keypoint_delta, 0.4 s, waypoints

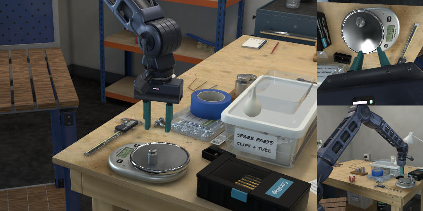R 9 566 1172, 0 100 0, -97 0 25, 41. Camera 664, 1 40 92, 100 -2 0

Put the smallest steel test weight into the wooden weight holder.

R497525474499501500499501499
